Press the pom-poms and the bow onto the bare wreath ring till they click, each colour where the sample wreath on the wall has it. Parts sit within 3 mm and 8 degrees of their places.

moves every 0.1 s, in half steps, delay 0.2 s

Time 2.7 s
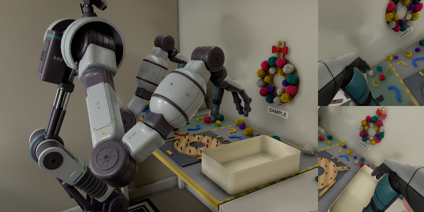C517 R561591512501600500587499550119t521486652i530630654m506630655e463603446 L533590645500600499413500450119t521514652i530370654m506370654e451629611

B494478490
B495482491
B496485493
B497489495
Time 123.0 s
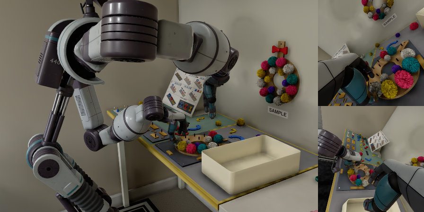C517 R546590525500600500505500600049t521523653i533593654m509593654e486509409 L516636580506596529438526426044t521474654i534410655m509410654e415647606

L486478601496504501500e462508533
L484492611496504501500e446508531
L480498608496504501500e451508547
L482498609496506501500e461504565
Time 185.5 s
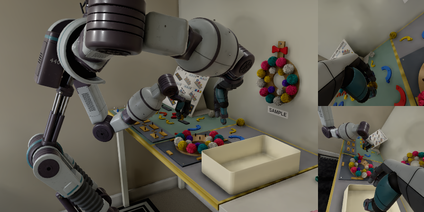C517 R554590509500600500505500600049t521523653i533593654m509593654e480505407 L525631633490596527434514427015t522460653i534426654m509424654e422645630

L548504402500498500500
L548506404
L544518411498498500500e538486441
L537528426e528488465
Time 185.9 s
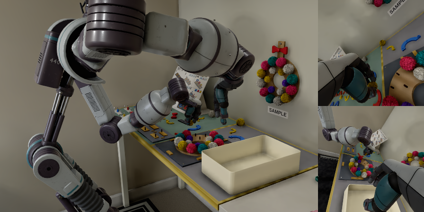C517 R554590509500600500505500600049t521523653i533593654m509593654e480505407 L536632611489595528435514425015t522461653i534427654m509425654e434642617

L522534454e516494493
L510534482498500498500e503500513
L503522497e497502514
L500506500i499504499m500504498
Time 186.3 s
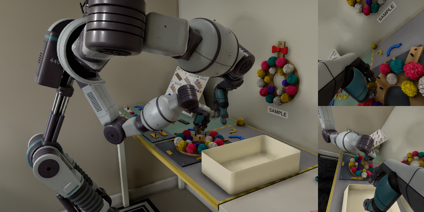C517 R554590509500600500505500600049t521523653i533593654m509593654e480505407 L543637595488595527436514425015t522461653i534427654m509425654e441639609

Lt500492498i499503499
hold
Li499504499
L502502502
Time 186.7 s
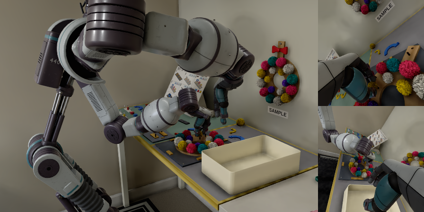C517 R554590509500600500505500600049t521523653i533593654m509593654e480505407 L544639595489596527436514425016t522461653i534426655m509424655e441639610

L501502504
L502504502e504498509
L502508500e504498511
L500512500e502500511
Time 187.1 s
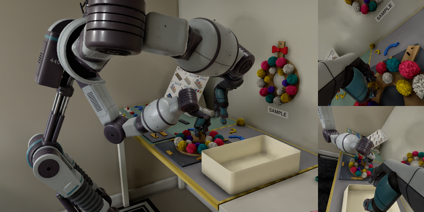C517 R554590509500600500505500600049t521523653i533593654m509593654e480505407 L544640595489596527436514425017t521462653i534426655m509424655e441639610

L498512500e498502510
L498510500e498500508
L498510500e498500508
L498512500e500500508
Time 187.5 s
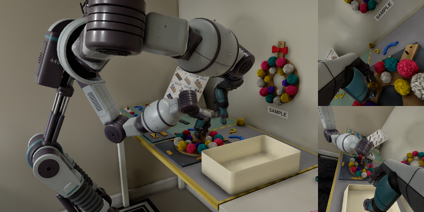C517 R554590509500600500505500600049t521523653i533593654m509593654e480505407 L544642595489596527436514425017t521462653i534425655m509424655e441639613

L500512500e500500508
L500500500t501490498
Li499505499m500506498
hold
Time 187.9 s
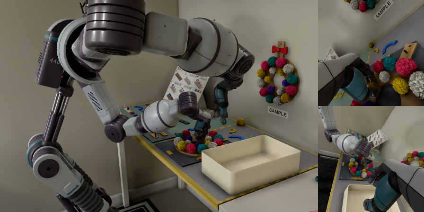C517 R554590509500600500505500600049t521523653i533593654m509593654e480505407 L544643595489596527436514425017t521462653i534425655m509423654e441639615

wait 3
Lt501491497m499505498
Lt500496499i500502499m500502499
Lt500501500i500499500m500499500
hold
Lt500501500i500499500m500499500
Li500499500m500499500
Lt500502500i500498500m500497500
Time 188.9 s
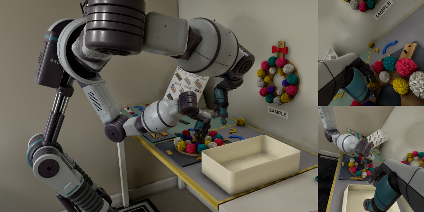C517 R554590509500600500505500600049t521523653i533593654m509593654e480505407 L544643595489596527436514425020t522464654i534424655m509422655e441639615

Lt500506500i499492500m500493500
Li499491500m500493500
Lt500502500i500495500m500497500
hold
Lm500501500
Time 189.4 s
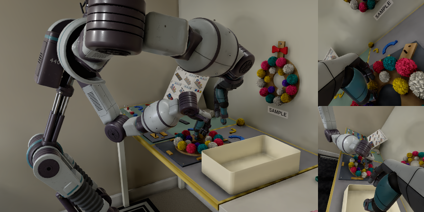C517 R554590509500600500505500600049t521523653i533593654m509593654e480505407 L544643595489596527436514425033t521469654i534416655m509415655e441639615

Le498502491
L500486500e498502479
L500466500t500499500e501500469
L505450515e509494479
L512446537498502500500e516492500
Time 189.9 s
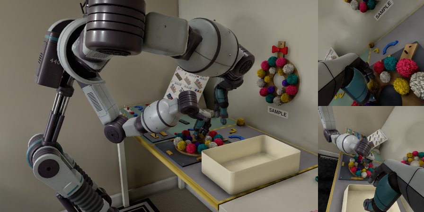C517 R554590509500600500505500600049t521523653i533593654m509593654e480505407 L544641595489596527436514425032t521468654i534416655m509416655e440640613

L521458570494502499500t500504500i500497500m500496500e522490550
L527480594493504496500t500507500i500493500m500493500e524484604
L530492607493504496500t500509500i499491500m500491500e516482622
L531498609490504498500e505484599
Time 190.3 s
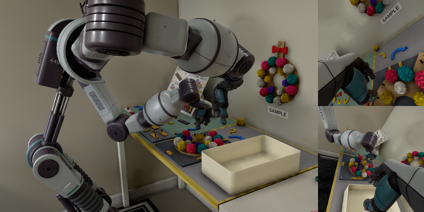C517 R554590509500600500505500600049t521523653i533593654m509593654e480505407 L547632605490597524435512425035t521470654i534414655m509414655e444638614

L530498607490504498500e498484585
L528498604491504496500e492488574
L530498605491504496500e491490561
L530500605491504496500e490490553
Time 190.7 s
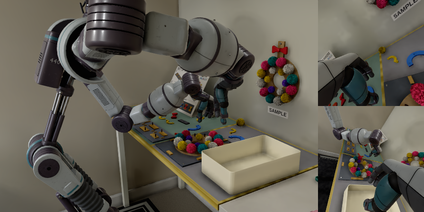C517 R554590509500600500505500600049t521523653i533593654m509593654e480505407 L554631628493598518433509427050t521477654i533406655m509406655e446634636

L532498607493504496500
L530500607493506496500
L530500605491506494500e493472578
L530500605491504494500e493466587
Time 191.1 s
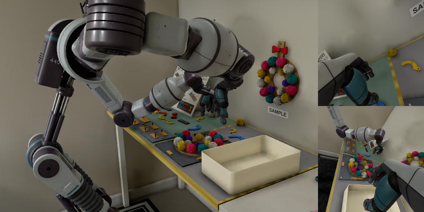C517 R554590509500600500505500600049t521523653i533593654m509593654e479505407 L561631650495599512430505429050t521477654i533406655m509406655e445631649

L529498609493504496500e498468567
L530502607491504496500e500474547
L530502599491504496500
L525502590493504496500
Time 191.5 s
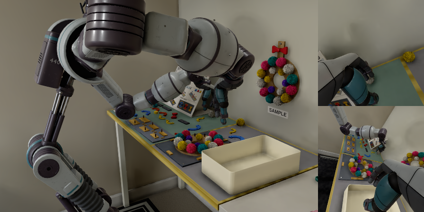C517 R554590509500600500505500600049t521523653i533593654m509593654e479505407 L567631673498600506428502431050t521477654i533406655m509406655e444625664

L518504569
L512506548497502497500
L507506522
hold
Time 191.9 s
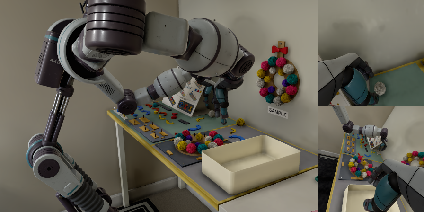C517 R554590509500600500505500600049t521523653i533593654m509593654e480505407 L572631690499600500426500433050t521477654i533406655m509406655e446620671

L500500500
L500500500
L500502500
L503516495
L506532489t500496500i500503500m500501500
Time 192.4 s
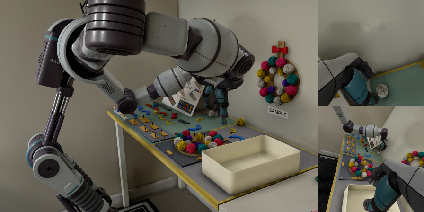C517 R554590509500600500505500600049t521523653i533593654m509593654e480505407 L573632692500600500426500433050t521477654i533406655m509406655e446619672

L505550489t500493500i500507500m500505500
L504562493t500493500
L501558496t500494500i500507500m500505500
L500542498t500495500i500507500m500505500
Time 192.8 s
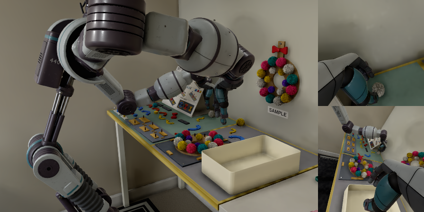C517 R554590509500600500505500600049t521523653i533593654m509593654e480505407 L574638690500600500426500433044t522474654i533410655m509408655e445621670

L500522500t500495500i500507500m500505500
Lt500500499i500502500m500505500
Lt501493498i500505498m500502499
Lt502484496i499509497m500505498
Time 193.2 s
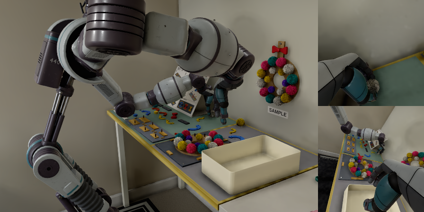C517 R554590509500600500505500600049t521523653i533593654m509593654e480505407 L574646690500600500426500433032t521468654i533417656m509415655e443623668

Lt503475493i499512496m499508496
Li498512497
Li498512497m499509497
L500504500
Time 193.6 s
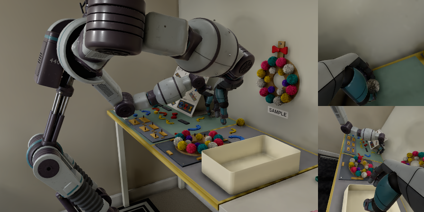C517 R554590509500600500505500600049t521523653i533593654m509593654e480505407 L574647689500600500426500433028t520466653i534419654m509417654e443624668

L500500500i498513496
hold
hold
hold
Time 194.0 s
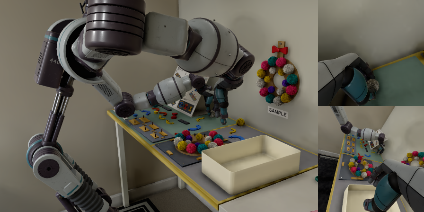C517 R554590509500600500505500600049t521523653i533593654m509593654e480505407 L574647689500600500426500433025t520464652i533420654m509418653e443624668

L500480500
L499458496e508490512
L493436478500496500500e511490506
L481432455500492500500
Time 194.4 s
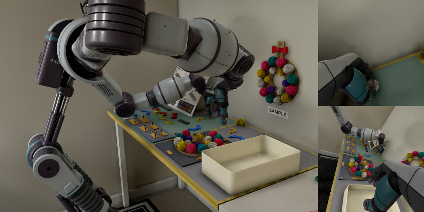C517 R554590509500600500505500600049t521523653i533593654m509593654e480505407 L574646689500600500426500433024t520463652i533420654m509419653e443623668

L471446428500490500500
L461470407500488502500
L457488398502486502500e491518476
L457496396502486502500e490512490
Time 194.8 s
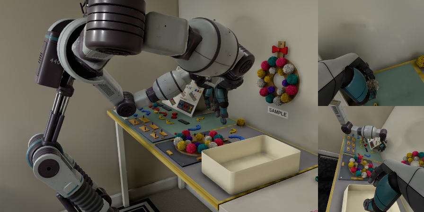C517 R554590509500600500505500600049t521523653i533593654m509593654e480505407 L571633681501600500429501429023t520463652i533420654m509419653e444623666

L455502396500486502500e491516476
L456504394498486502500e496524454
L456500392500486502500e500526445
L454504392500486502500e501526441
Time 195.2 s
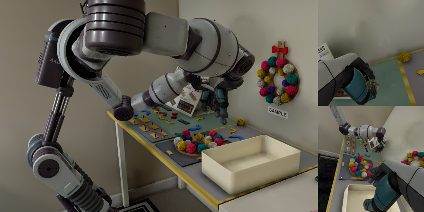C517 R554590509500600500505500600049t521523653i533593654m509593654e480505407 L561631659501600501437501423023t520463652i533420654m509419653e442628661

L456502394500486502500e501522439
L456502394500486502500e498528414
L458502393500488502500e490540359
L456506392500488502500e476544321
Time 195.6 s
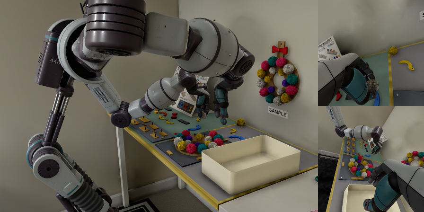C517 R554590509500600500505500600049t521523653i533593654m509593654e480505407 L551631637501600500445501416023t520463652i533420654m509419653e441633649

L458512401502488502500e470532338
L462522414502488502500e468518383
L474530443502492502500t505480495i499513497e474510441
L488530471500494502500e483506486
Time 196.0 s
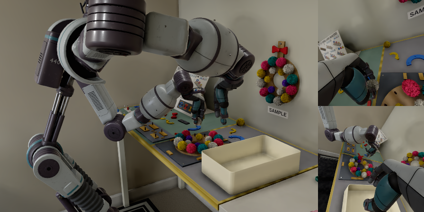C517 R554590509500600500505500600049t521523653i533593654m509593654e480505407 L542632615501600500453500412023t520463652i533420654m509419653e436641618

L496520491
hold
hold
hold
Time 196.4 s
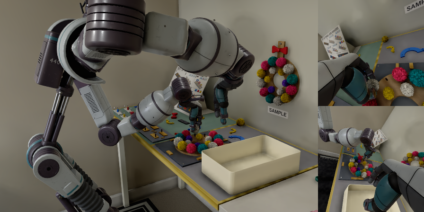C517 R554590509500600500505500600049t521523653i533593654m509593654e480505407 L539637607500600500458500409024t522464653i534420655m508419653e432643611

hold
L500502500t503474492i498516495m500510497
L500504500t504470490i497518494m500512496
L498506498t504469489i497519494m500513495e496502507
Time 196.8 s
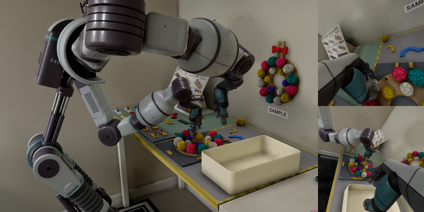C517 R554590509500600500505500600049t521523653i533593654m509593654e480505407 L539637607500600500457500409026t522465653i534419655m508418654e432643610

L498508498e497502514
L500510500e497500516
L500512500e497500514
L500512500e497502514
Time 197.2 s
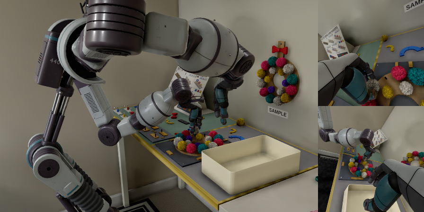C517 R554590509500600500505500600049t521523653i533593654m509593654e480505407 L538638606500600500457500410027t521466653i535419655m508418654e432643612

L500510500e497502514
L500508498e497500512
L498510498t505470490i496518494m500512495e497500512
L498510500t504477493i497515495m500509496e497502514
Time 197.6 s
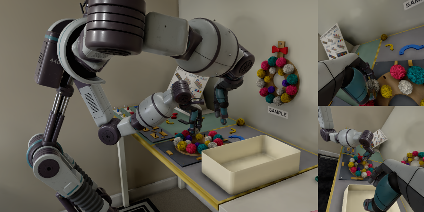C517 R554590509500600500505500600049t521523653i533593654m509593654e480505407 L538641606500600500457500409028t521466653i535419655m508417654e432643615

L500512500t504475492i497516495e499502514
L500514500500500500500t505472491i497518494m500511495e497500516
L500518500t506469490i497519494m500513495e497500516
L500522500t506467489i497520494e495502515
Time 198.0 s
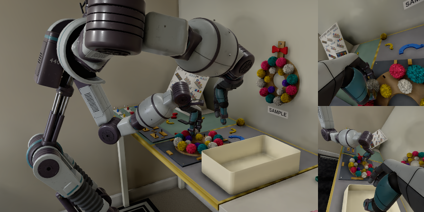C517 R553590509500600500505500600049t521523653i533593654m509593654e480505407 L538642606500600500457500409028t521466653i534418655m508417654e432643617

L500526500t504467488i497518494m500514494
L500530500
R504502501 L502502500500500502500
Le497502487
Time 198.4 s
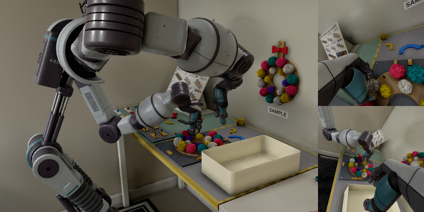C517 R553590509500600500505500600049t521523653i533593654m509593654e480505407 L538642606501600500458500409028t520466653i535418655m509417654e432643620

hold
hold
hold
hold
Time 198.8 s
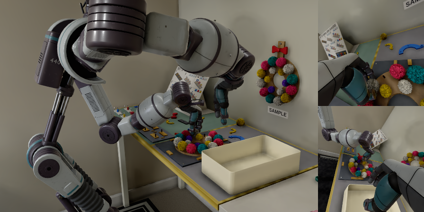C517 R554590509500600500505500600049t521523653i533593654m509593654e480505407 L539642606500600499458500409028t520466653i535418655m509417654e432643618

hold
L500500500500500500500
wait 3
Lt504474492i497515496m500512495
Lt501490498i499506499m500505499
Lt500501500i500499500m500499500
hold
Li500499500m500499500
Lt500500499m500499500
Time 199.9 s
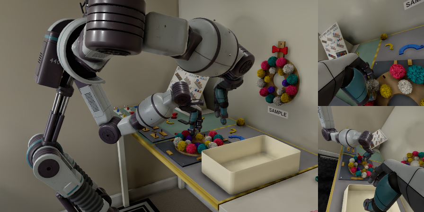C517 R554590509500600500505500600049t521523653i533593654m509593654e480505407 L538642606501600499458500409031t520468653i535417655m509415654e432643618

Lt500502500i500498500m500497500
Lt501507500i499493500m500493500
Li499492499m500492500
Lt501504500i499496499m500496500
R500500502t500499500 L500498500i499500500m500501500
R505504515 L500486500t501500500m500503500e499502467
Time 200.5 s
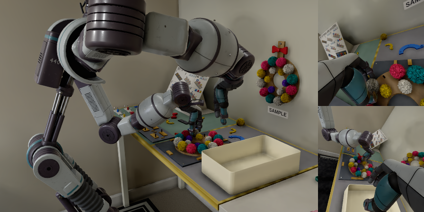C517 R554590509500600500505500600049t521523653i533593654m509593654e480505407 L538642606501600499458500409044t520473653i534410655m509409654e432643618

R512510531500498498500 L500468502502502502500e500502443
R521518554499496496500 L495454515502504502500e502500451
R527524573499496494500 L488446538502506500500t500502500i500498500m500498500e501498476
R531528591500496492500m500501500 L477458567500508500500t500503500i500497500m500497500e489504524
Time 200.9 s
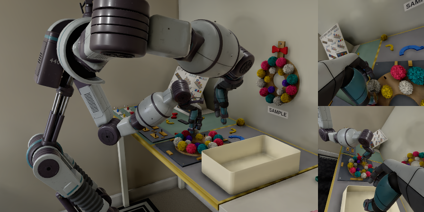C517 R555591513501600500504500600050t521523653i533593654m509593654e483507408 L538639606500600499457500410044t521474653i533410655m509410654e432643612

R534528598500494492500 L470474590500512500500e478506571
R533528599500494492500 L465484603500514500500e469508587
R533528599500496492500 L465486603500516500500e462506580
R534528598500496490500 L464488601500516500500e459504573
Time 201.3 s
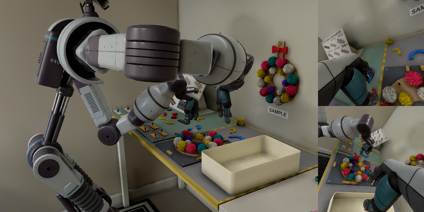C517 R561597530505600500501500600050t521523653i533593654m509594654e499523413 L534630619500600500451500413049t521477653i533408655m509408654e430643616

R532528597500494490500 L464490599500514500500e458500569
R532528597500494490500 L466490601500514500500e457498566
R534528598502494492500 L466488601500514500500e457494566
R534530598502494492500 L466490601500514500500e454488580
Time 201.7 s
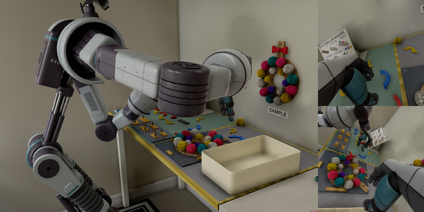C517 R569603551511599500497500600051t521522653i533593654m509594654e516545425 L526627641500600500441500419049t521477653i533407655m509407654e421644633

R534530598500494490500 L466490601500514500500e451484585
R534528598500494490500 L465488603500514500500e445478590
R532530597500496490500 L464488601500516500500e445476584
R534530596500496490500 L464488601500516500500e445478572
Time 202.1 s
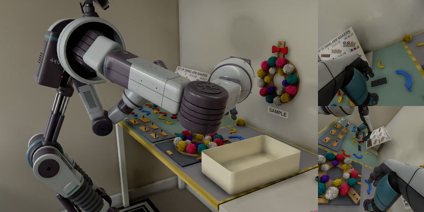C517 R577609572516599501493500600051t521522653i533593654m509594654e529562443 L519625663500600500433500426049t521477653i533407655m509407654e411642649

R534530596502494492500 L464490601498514500500e448478558
R534528596502494490500 L466488601498514500500
R534530596500494490500 L466488601500514500500
R534532596500494490500 L466490601500514498500
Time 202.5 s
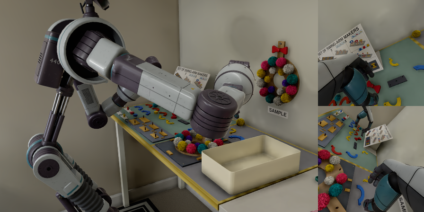C517 R584615593522598502489500599051t521523653i533593654m509594654e538573462 L511623684500600500425500434049t521477653i533407655m509407654e400637665

R534530596502494490500e525522590 L466490601500514498500
R534530596502496490500 L464490601500514500500
R534528596502496490500 L464488599500514500500
R534530596502494490500 L467490593500514500500
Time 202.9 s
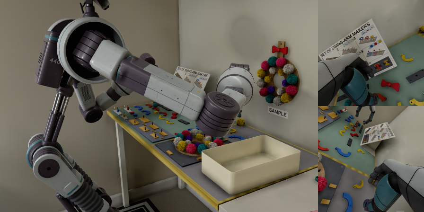C517 R592621614527596504485500599051t521523653i533593654m509594654e544580483 L504620706500600500418500443049t521477653i533407655m509407654e390631676

R535528594502494490500 L471490584500512500500
R532528587502494490500 L478492565500508498500
R530526578502496492500 L486496544500506498500
R524518558501498494500 L491498521
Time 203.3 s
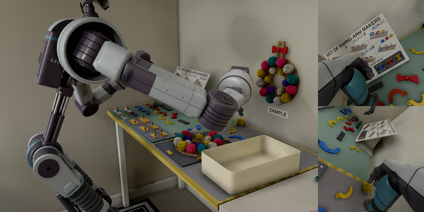C517 R600627635532594506482500598051t521522653i533593654m509594654e548584503 L497618726499600500412499452049t521477653i533407655m509407654e383624685

R516512538501498494500
R511508517
hold
hold
